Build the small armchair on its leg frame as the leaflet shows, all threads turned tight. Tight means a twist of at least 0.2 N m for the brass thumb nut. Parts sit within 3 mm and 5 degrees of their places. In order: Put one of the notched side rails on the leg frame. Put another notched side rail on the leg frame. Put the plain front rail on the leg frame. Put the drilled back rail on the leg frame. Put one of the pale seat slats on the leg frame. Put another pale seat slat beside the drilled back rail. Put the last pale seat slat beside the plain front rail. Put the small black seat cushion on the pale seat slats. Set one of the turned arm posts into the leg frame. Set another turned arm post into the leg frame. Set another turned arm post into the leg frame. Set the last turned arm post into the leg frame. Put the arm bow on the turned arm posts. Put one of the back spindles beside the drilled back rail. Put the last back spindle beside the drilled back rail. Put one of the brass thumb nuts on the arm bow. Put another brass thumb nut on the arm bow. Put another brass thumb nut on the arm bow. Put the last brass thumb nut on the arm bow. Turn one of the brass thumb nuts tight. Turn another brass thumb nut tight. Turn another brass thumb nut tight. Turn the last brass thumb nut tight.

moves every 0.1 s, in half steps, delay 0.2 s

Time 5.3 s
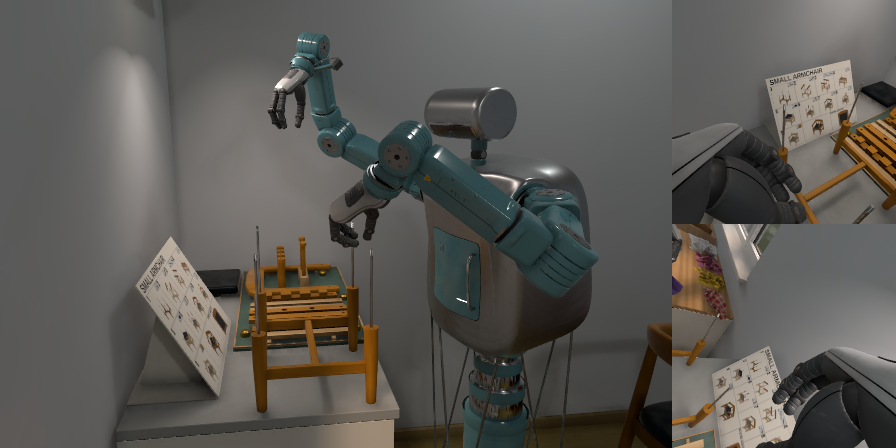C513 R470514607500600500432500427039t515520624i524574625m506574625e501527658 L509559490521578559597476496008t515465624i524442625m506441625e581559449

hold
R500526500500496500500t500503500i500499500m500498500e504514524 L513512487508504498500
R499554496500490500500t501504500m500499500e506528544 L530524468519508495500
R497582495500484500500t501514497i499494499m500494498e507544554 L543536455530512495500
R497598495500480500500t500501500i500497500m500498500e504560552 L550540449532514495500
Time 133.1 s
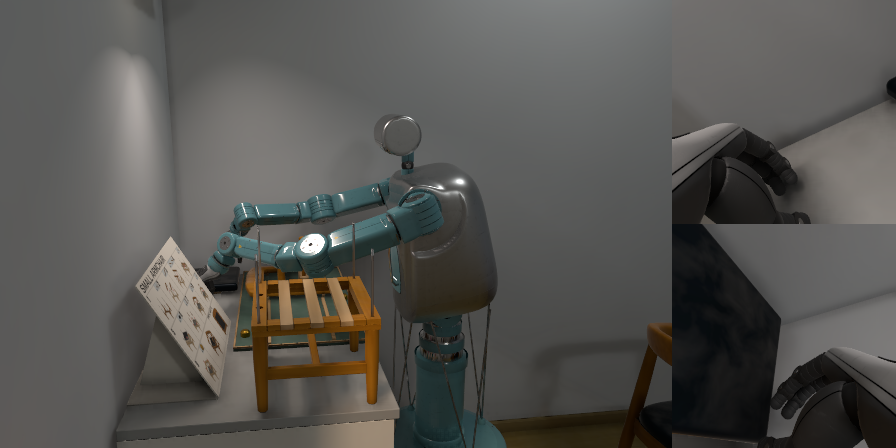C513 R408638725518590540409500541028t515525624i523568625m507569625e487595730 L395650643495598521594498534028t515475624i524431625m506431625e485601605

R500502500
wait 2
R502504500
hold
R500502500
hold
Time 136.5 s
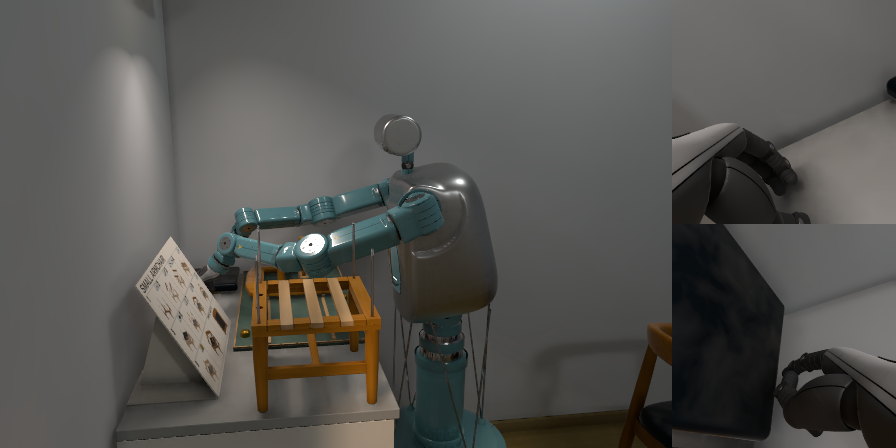C513 R407644731518590540409500541000t532578595i529610621m505540564e487597733 L395650643495598521594498534028t515475624i524431625m506431625e485601605

R500520500
R500516500
Ri500499501
hold
Ri501498501
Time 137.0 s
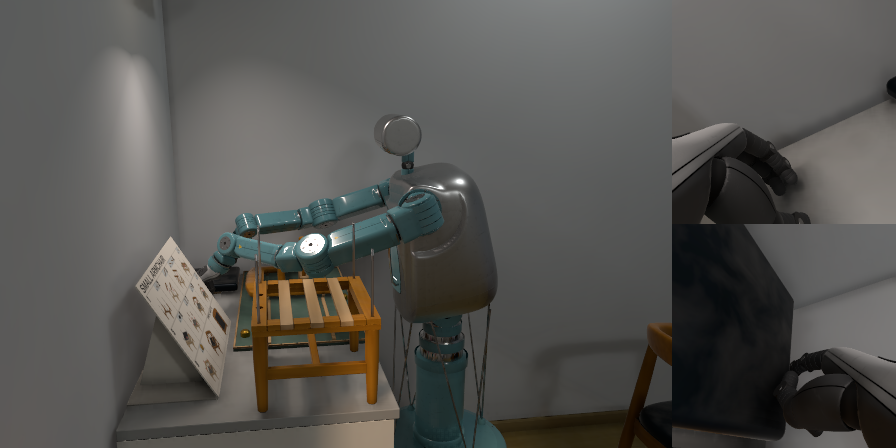C513 R408649732518590540409500542000t532578595i528611621m505540564e488599732 L395650643495598521594498534028t515475624i524431625m506431625e485601605

hold
Ri502498501
Ri502498501
hold
Ri501499500
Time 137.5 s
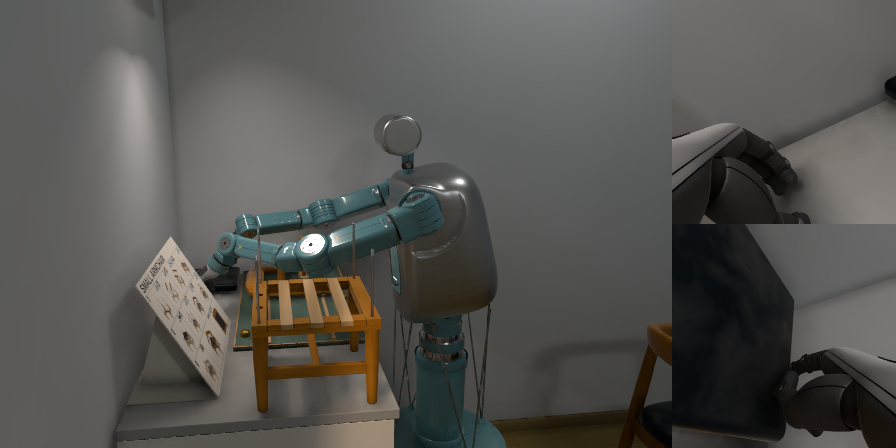C513 R407649732518590540409500541000t532578595i528610621m505540564e488599732 L395650643495598521594498534028t515475624i524431625m506431625e485601605

hold
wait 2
R498500484498500500500
R495500468494500499500
R494500456492498500500
R495498454492498500500
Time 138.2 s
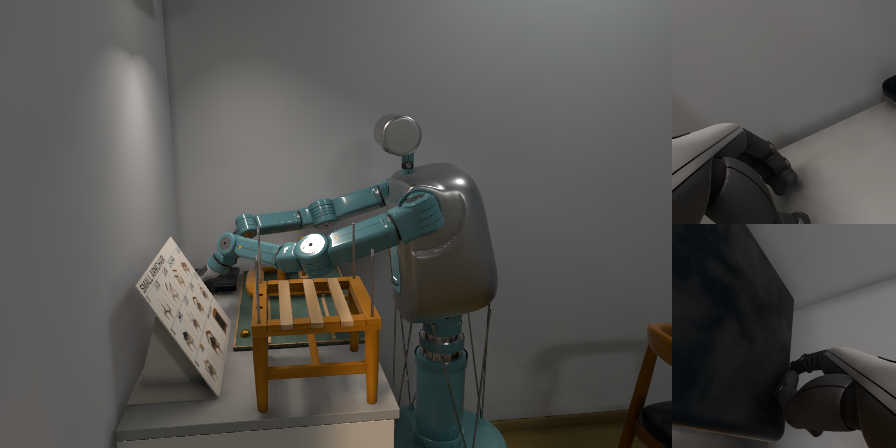C513 R407649731518590539409500542000t532578594i529609622m505540564e488599731 L395650643495598521594498534028t515475624i524431625m506431625e485601605

R495498454489498498500
R497498453485498499500
R499496451479496499500
R501496451472494496500
R501494451468492495500
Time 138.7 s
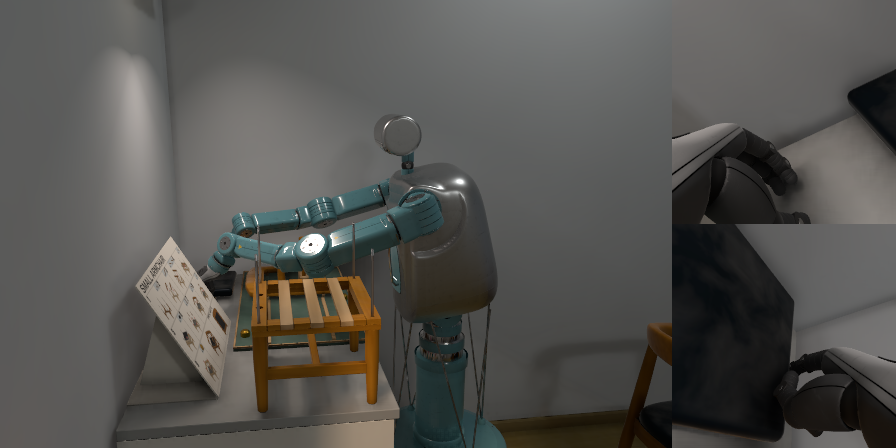C513 R406649719518593531409504540000t532578594i529610622m505540564e487596723 L395650643495598521594498534028t515475624i524431625m506431625e485601605

R501494451466492496500
R501494451466492496500
R503494450466492496500i501500499
R502496458472494496500
R501498469479496499500
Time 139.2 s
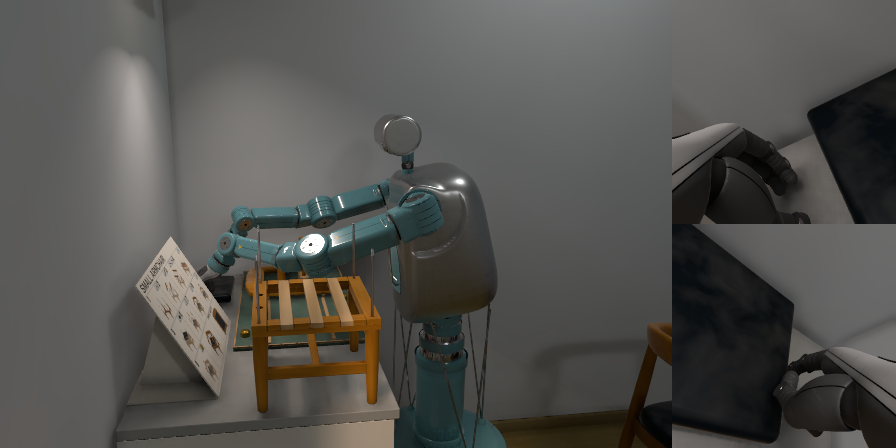C513 R407648705521598505407518532000t532578594i529610622m505540564e487596724 L395650643495598521594498534028t515475624i524431625m506431625e485601605

R500498484487498499500i501499500
hold
hold
Ri502498501 Lt502501500
Li500501500
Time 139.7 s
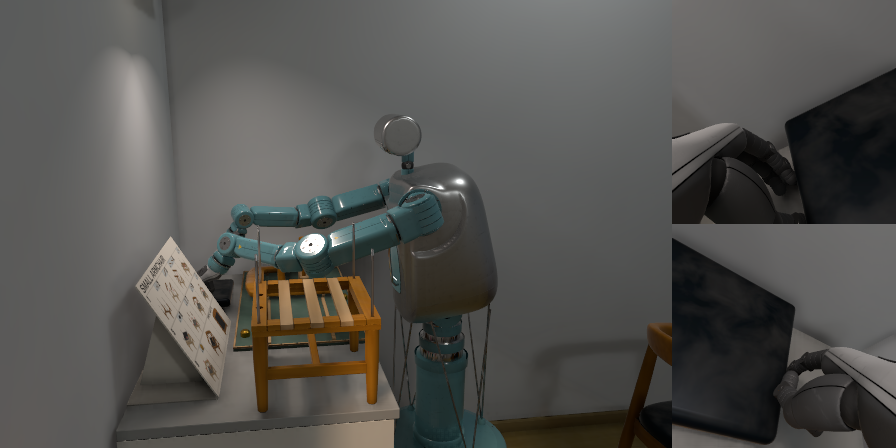C513 R407647698523597490407524526000t532578594i528610620m505540564e487596724 L395650643495598521594498534028t514474624i524431625m506431625e485601605

R501500496 Lt503501500
R500500490i502498501 L499500504
R501500487 L501500506t503501501
R504500489 L504500507t504501501
R508500492i504498501e501508514 L508500508
R513500495 L512500509
R518500496i505497502 L517500510t505502500
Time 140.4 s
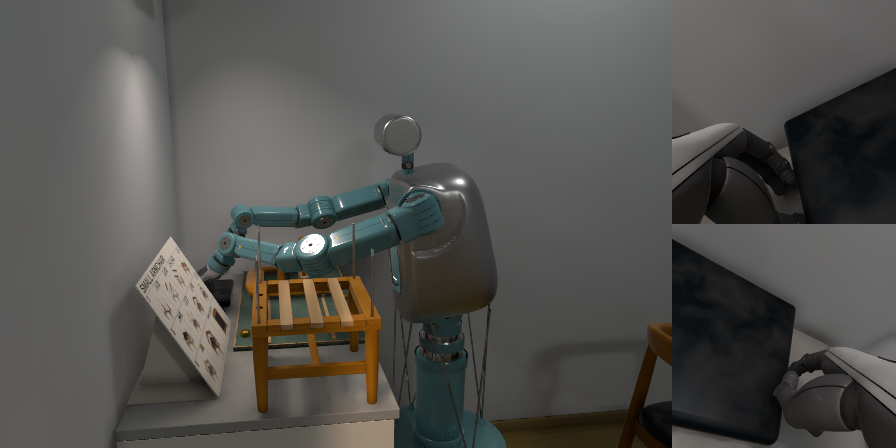C513 R407647697522597490407524527000t532578594i527611621m505540564e487596723 L396650643495598520594498534028t513474624i524432625m506431625e485602605

R519500495i505496502 L519500510
R518500496i506496502 L516500508
R513502495i506496501 L512500509t505502501
R509502496i506496501 Lt506502501i501501500
Ri506496501
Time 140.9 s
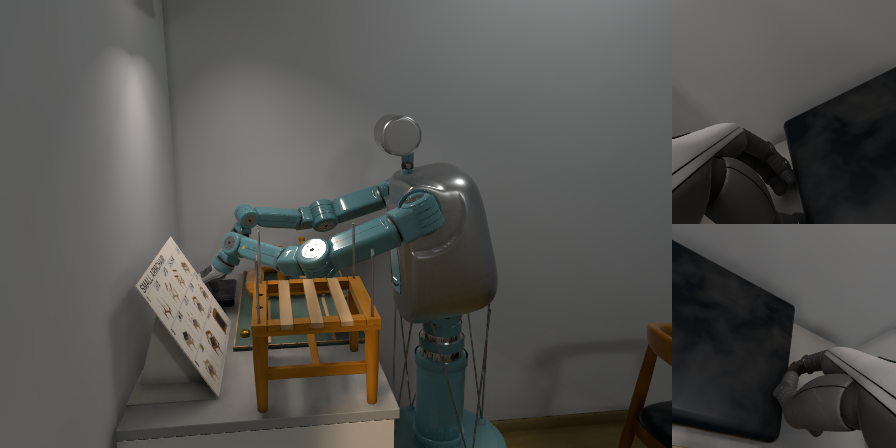C513 R411647697522597490407524527000t532578594i527613621m505540564e488600729 L399650643495598520594498534028t514474624i524431625m506431625e487604601

R503500493i506495502 L502500508
hold
Lt506502500
R501500494i505494501
R495494505499496502500 L501500504
R486486518497496505500 L501500498t507502501
R465480518495490514500i504494501 L499500494t506502501
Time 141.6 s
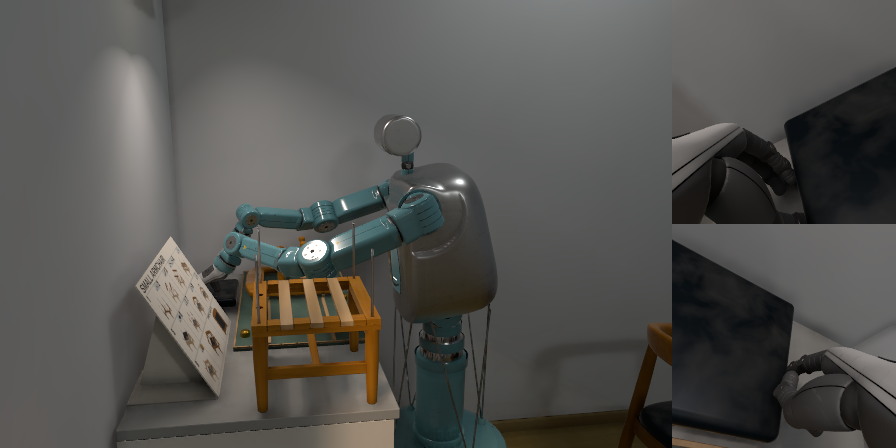C513 R412647698522597490407524528000t532578594i529612621m505540564e488601730 L400650643495598520594498534028t514475624i524432625m506431625e487605600

R447480512493484522500 L496500491498500500500
R438484508492482527500i498500500 L490500492i499500500
R438484508492482527500i496504499 L485500495t497499500
R448486506493484522500i496505499 L483500498500500502500t495498499
R462490505493488516500 L485500495
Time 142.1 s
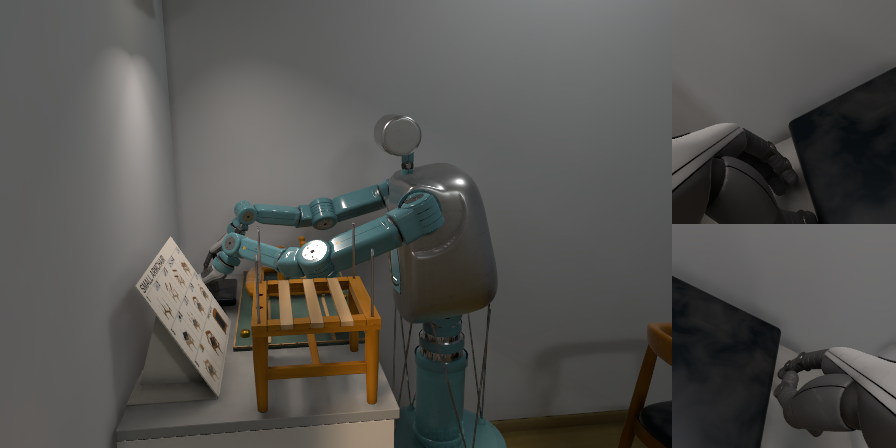C513 R401643701510599487402512518000t532578594i533605622m505540564e488599731 L399650641495598520594498533030t521477625i524432625m506431625e487604600

R478496503496494509500 L489500498
hold
L500500500t499500500
hold
hold
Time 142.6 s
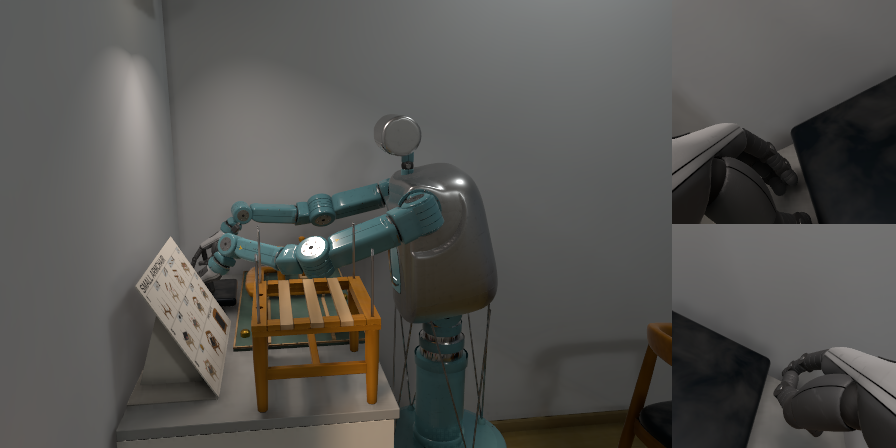C513 R392640702499598482400501508000t532578594i529610621m505540564e487595729 L396650641494598520594499533028t516475624i524432625m506431625e486603603

hold
hold
R500498500 L504498499
hold
hold
hold
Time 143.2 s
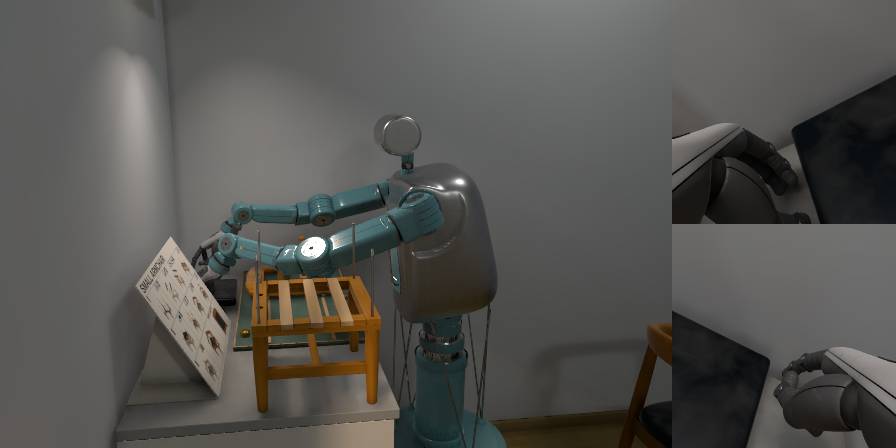C513 R392640702499598483400501509000t532578594i529610621m505540564e487595730 L396649641494598520594499533028t515475624i524432625m506431625e486603602

hold
Rt500496505i499499501m500500502
Rt498479519i498498502m500497516
Rt492447531i496494503m500519548
Rt487425524i496496502m500549556
Rt486432509m501561541
Rt489459498m501543514
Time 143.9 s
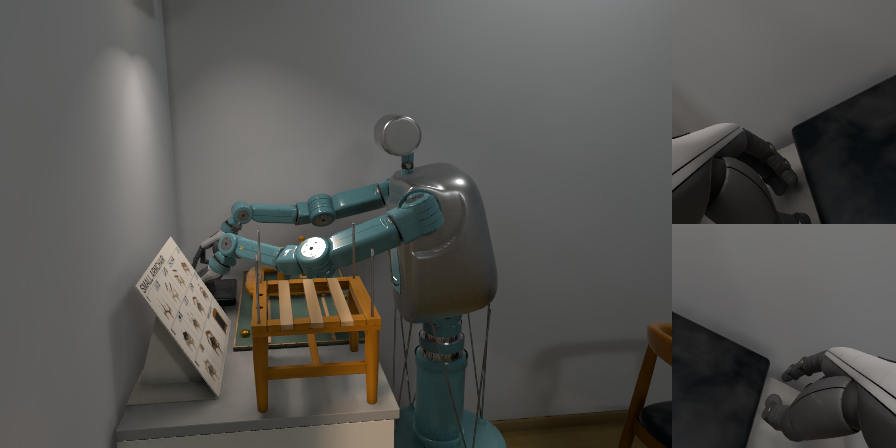C513 R392640702499598483400501509016t528545621i526606623m505545599e487595730 L396649641494598520594499533028t515475624i524432625m506431625e486603602

Rt494481496m501522500
Rm501512499
hold
Rt500508501i500492501m500495500
Rt500514502i500486502m500488500
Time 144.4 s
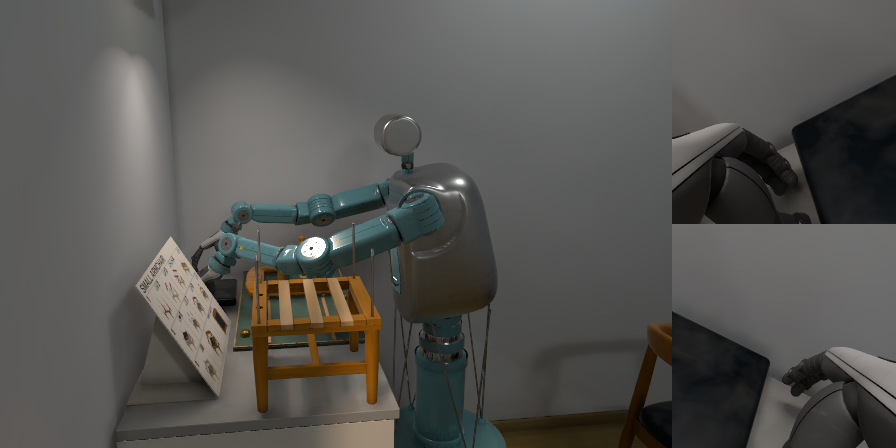C513 R392640702499598483400501509096t515489623i524606624m507604625e487595730 L396649641494598520594499533028t515475624i524432625m506431625e486603602

Rt500516501i500485501m500488500
Rt500512500i500487500m500488500
Rt500510500i500489500m500488500
Rt500512500i500488500m500488500
Rt500512500i500488500m500488500
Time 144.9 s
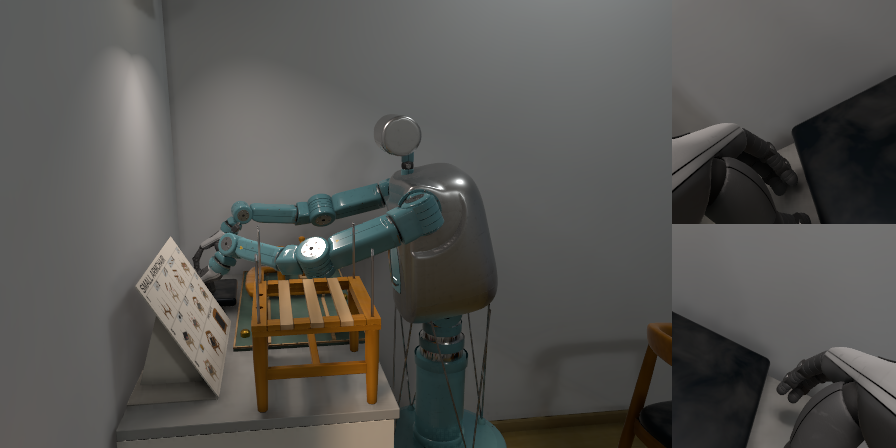C513 R392640702499598483400501509066t515507625i524587625m507589625e487595730 L396649641494598520594499533028t515475624i524432625m506431625e486603602

Rt500510500i500488500m500488500
Rt500509500i500495500m500489500
Rt500503500i500495500m500495500
Rt500503500m500497500
Rt500502499m500498499
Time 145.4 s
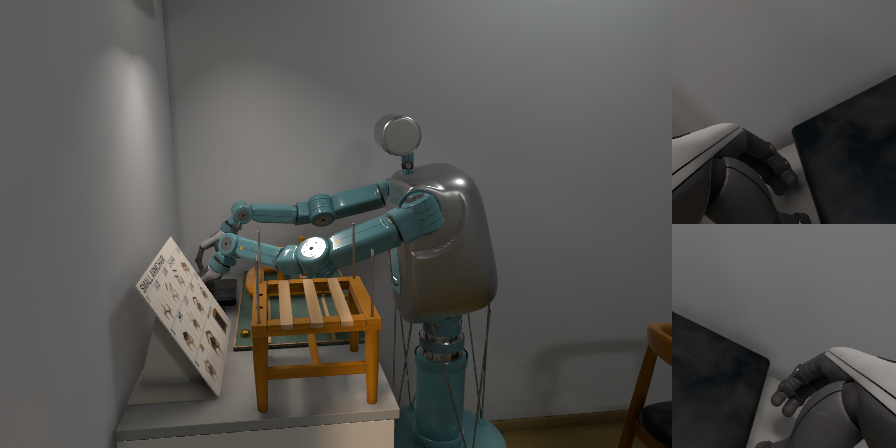C513 R392640702499598483400501509034t515522625i524572626m507570626e487595730 L396649641494598520594499533028t515475624i524432625m506431625e486603602

Rt500508498i499496499m500495498
Rt500502500i500498500m500499500
Rt500507499i499496499m500497500
Rt500498501i500502500m500502501
hold
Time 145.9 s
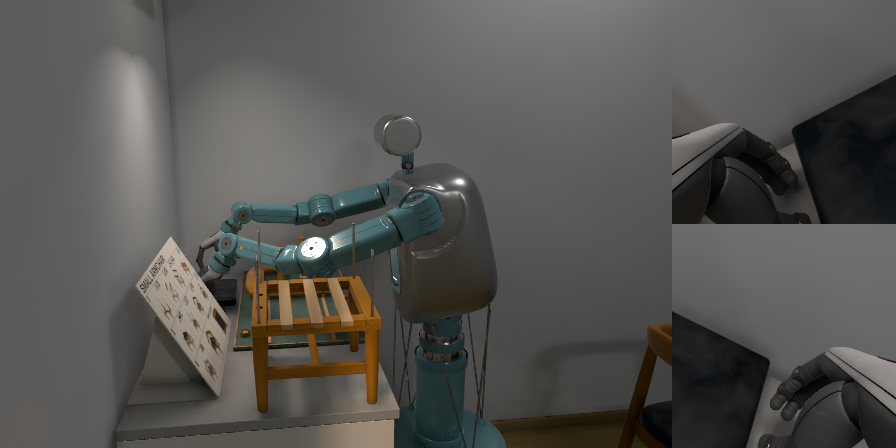C513 R392640702499598483400501509025t515527624i524567625m507567625e487595730 L396649641494598520594499533028t515475624i524432625m506431625e486603602

hold
hold
R500500498
Re502508491
Re503512487
Re505512485
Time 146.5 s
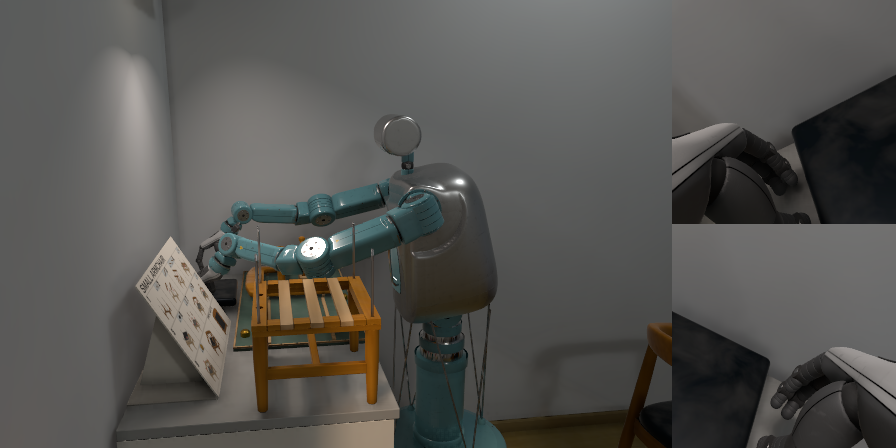C513 R392640701499598482400501509028t515526624i524569625m507568625e487595729 L396649641494598520594499533028t515475624i524432625m506431625e486603602

hold
hold
hold
R499514502506498501500 L501502504500498500500
R497528503513498503500 L501502506500496500500
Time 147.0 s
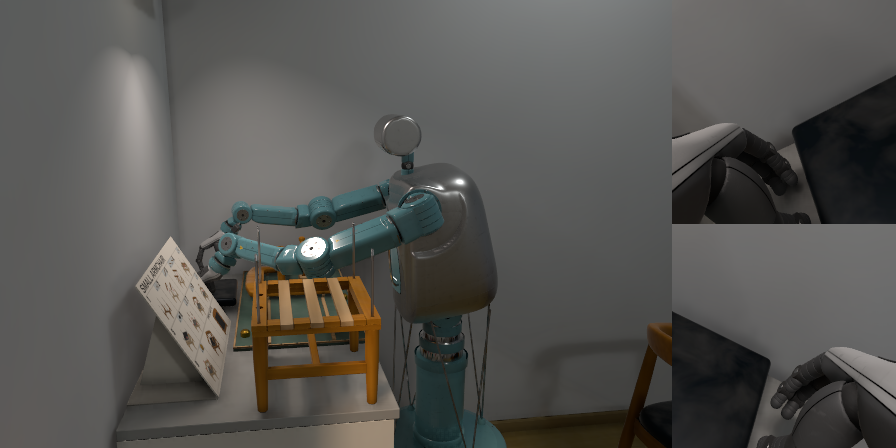C513 R392640701499598482400501509028t515526624i524569625m507568625e487597727 L396649641494598520594499533028t515475624i524432625m506431625e486603602

R497536503515498503500
R498536500513496501500 L499502502
R499528496 L497500507
R500520490502500501500 L497498515
R503510485 L498500519
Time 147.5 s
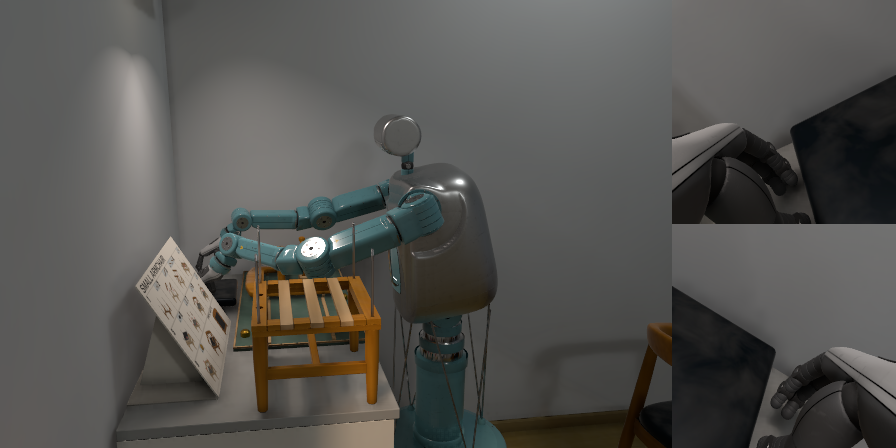C513 R392647702498600492400499507028t515526624i524569625m507568625e487597724 L396650641494598520594499535028t515475624i524432625m506431625e486603603

R504504483 L498500517
R503502485 L499500513502500500500
Lt503501501i501500500
Rt504499500 Lt504501501
L501500512t505502501
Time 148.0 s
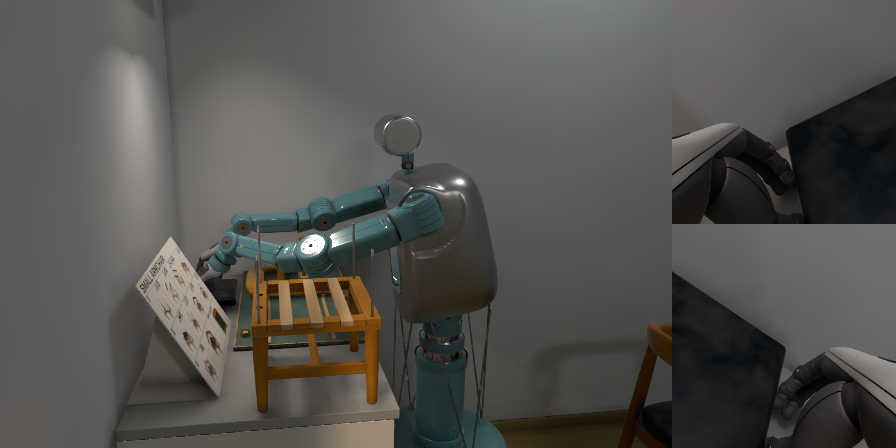C513 R392650700498600493400498507028t512526624i523569625m507568625e487597722 L396650644494598520593499536027t512474624i523432625m506431625e485602606

Rt505498500i501499501
R501500485i502499501 L499500515t506503501i501501500
R501500479t506498501e498488492 L499500521
R503502477i502500500e498488492 L500500525t507503501
R503502477e500494492 Lt507504501i502501500
R503492477t507499501e500500498 L502490524t509504501
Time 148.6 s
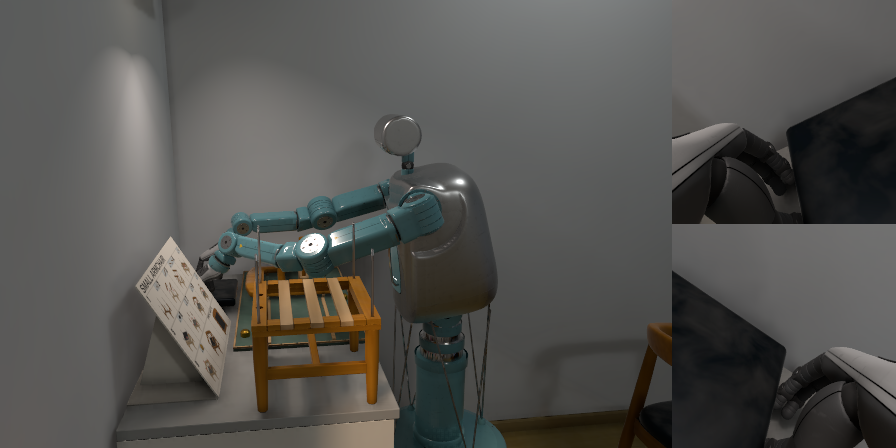C513 R392649700497600494400498507028t513525624i523568626m507568625e487596721 L395650644494598519593499536027t512473624i523431626m506431625e485602607

R503474477e498500509 L502474524t509505501i502502500
R507448476t508499500i502500500e498502519 L506448523t510505500
R515424476496496501500 L514424523t511506500i502503499
R521410475t509499500 L520408522
R525398474i503500500 L523398521t512506501e491466478
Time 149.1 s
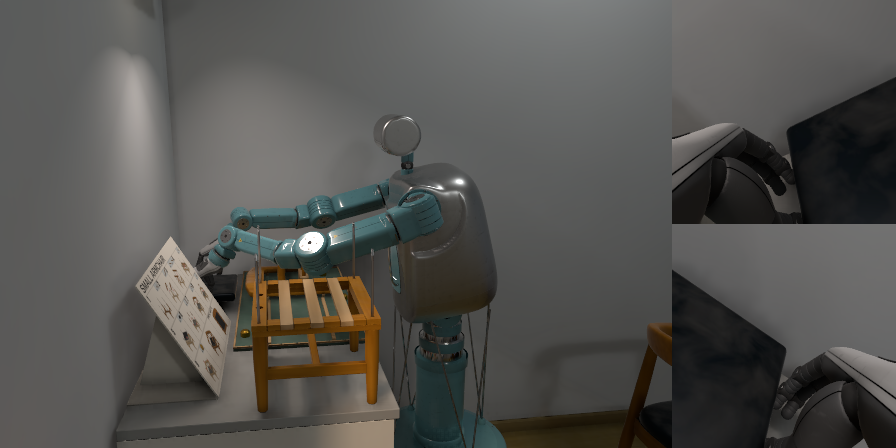C513 R393643700498600494400498508028t513525624i523568626m507568625e487596724 L396643644494598519593499537027t512473624i523431626m506431625e485600606

R528390471t510499500 L527390520t508504501e489460480
R530388468 L531388517t505495500i500504500m500503500e490458484
R531388466 L530388513t504488498i499506499m500506498e491456488
R530388462t510499501 L529390510t505486497i499510498m500507498
R532390460 L530392505t505492498i500509498m500504499
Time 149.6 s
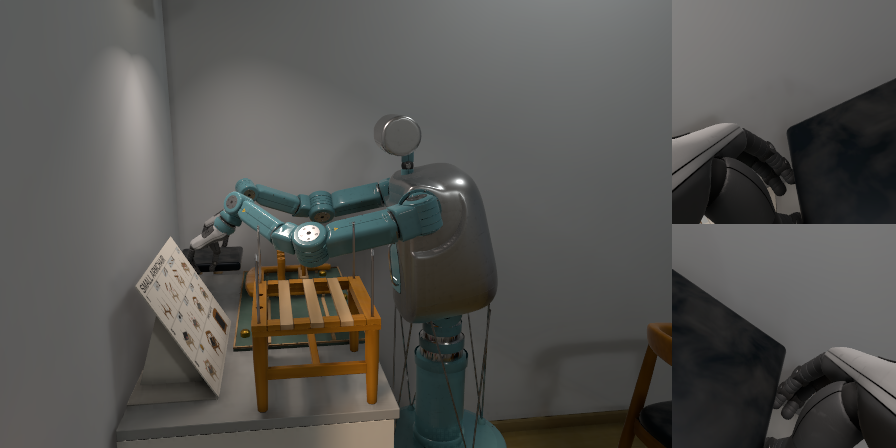C513 R399618699498600494400498508028t514525624i524568626m507568625e486593732 L402618643494598519593499537025t511471623i523430626m506433625e483592598

R531390458 L531392503t505500500i501508498m500499500
R531398458t510499500i502501500 L531398501t504505502i502507499m500497501
R528408461t510500500 L527410502t504506502i502506499m500496501
R522424464 L522428505t504507502i502505499
R519442467 L517444510t505507502i502504499m500498501
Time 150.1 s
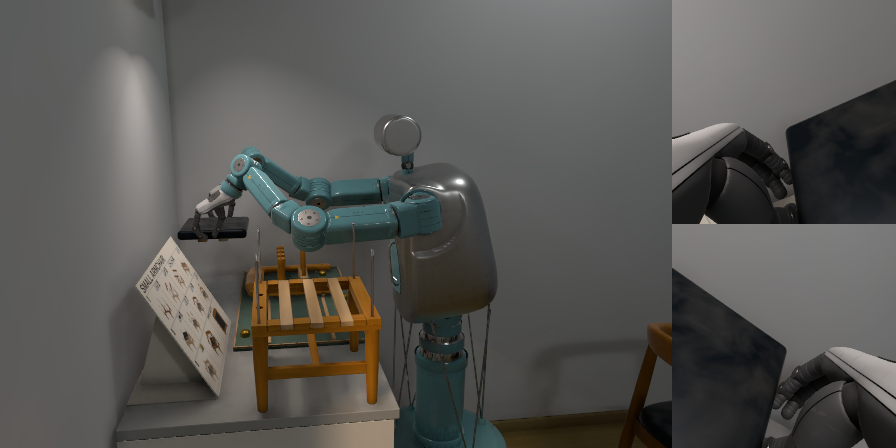C513 R406592694498600494400498508029t515524625i524568625m507568625e484581731 L409591638493598519593499538016t511464621i521429626m506436624e482580595

R513462470 L513462513t505508503
R509480475 L508480519m500499501
Ri502502500 Lt505508502m500499500
Li502503500
Rt510501499
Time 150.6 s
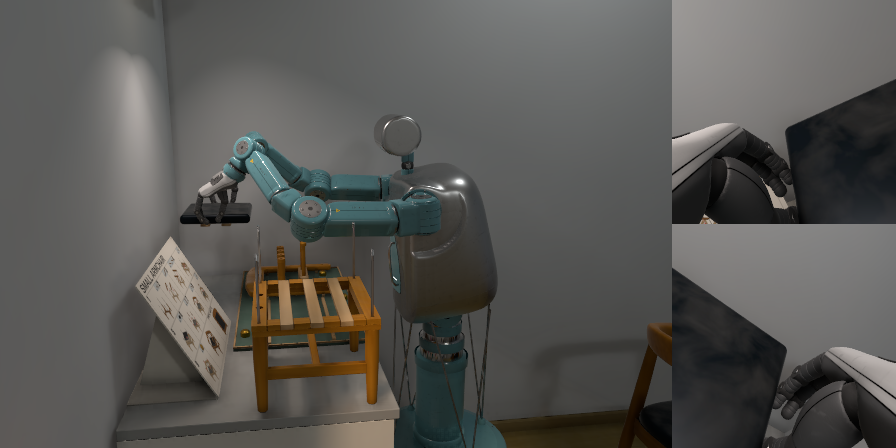C513 R408582692498600494400498508029t515525625i524568625m507568625e484574728 L411581636494598519593498538020t510466623i521429625m506433625e482574594

R505494478
R505486478e504486489 L505488521e502492510
R507470478t511500500e508472484 L507472521t505508502e505484519
R509454477t507500500i501501500e513458476 L507456521e508474527
R507444478t502504500i500498500m500497500e515448470 L507446521e510466533
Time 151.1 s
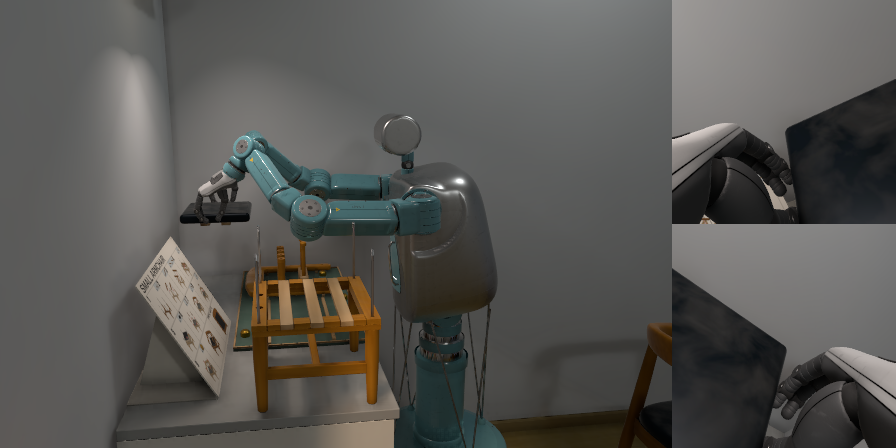C513 R408580692498600494400498508028t515526624i524569625m507568625e484573728 L411580636494598520593498538021t510466622i521429626m506433625e482573594

R505448478t502509498i499496499m500495498e516448472 L503450522e511464528
R503462479499496502500t503511498i500494499m500495498e515458478 L503464520e511468522
R504462481t504507499i501495499m500498499e516454480 L502464518e513466520
R504456481t504502500e517446477 L502456518e513460522
R504454481t503499501i502497500m500502501e517444477 L502456518m500499500e513460522
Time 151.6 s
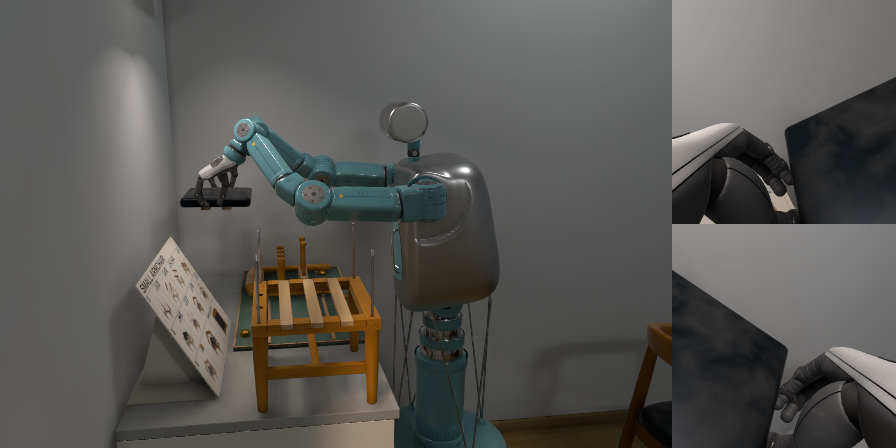C513 R409568692497600494400498508018t512533622i522568625m506564624e488561723 L412568637494598520593498537023t510469623i521430626m506433625e484565599

R504458481t503498501e517446477 L500460518e511460522
R502460481t503497501i502498500m500502501e518444479 L500462518e513460520
R504460481i502499500e518442479 L500460518e513458522
R504458481t503496501m500502501e519436477 L500458518e514456523
R502460481498496499500t503496501i502500500e519434475 L500460518e514456523
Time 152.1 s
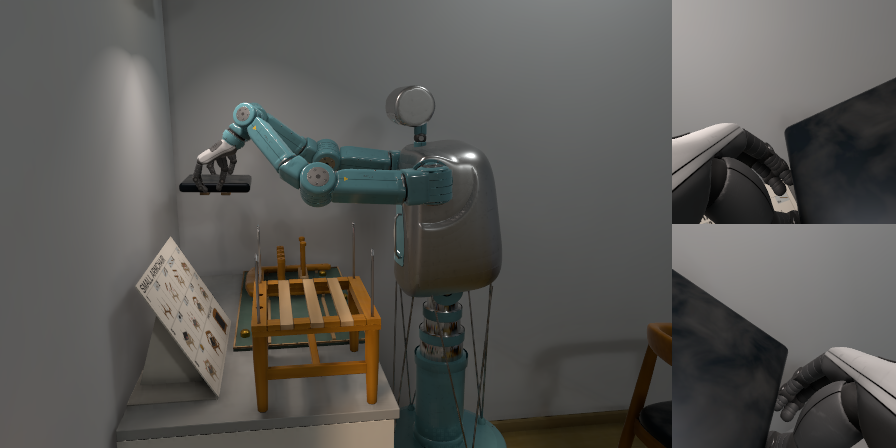C513 R409558692497600494400498508019t512532623i522567625m507566625e492547720 L412557637494598520593498537023t510469623i521430626m506432625e488554603

R500468482t503496501e517440477 L498470519e512466524
R499482480t503496501e512462483 L498484517e509480522
Rt503496501e507484488 L498496519e506494517
Ri502501500m500501500 L500500518e501502512
Rt503496501
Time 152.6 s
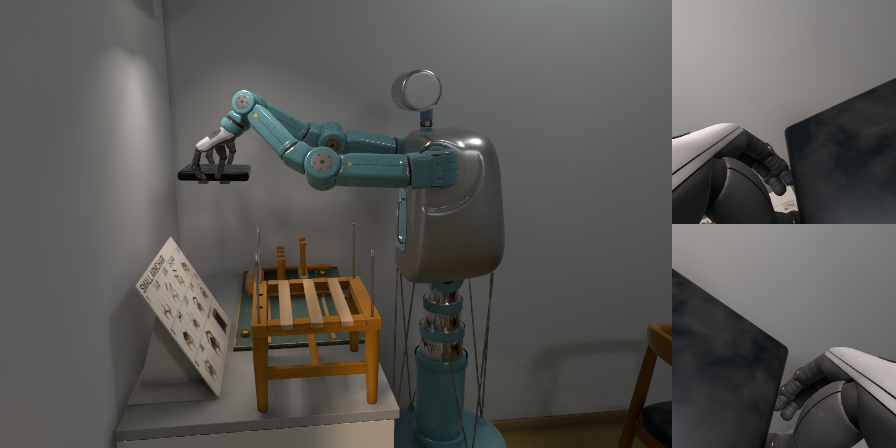C513 R408550692498600494400498508022t512531623i522567625m507567625e496532716 L412550637494598520593498537024t510470623i521430626m506432625e491544608

R504496481
hold
hold
B499504500
B496510500
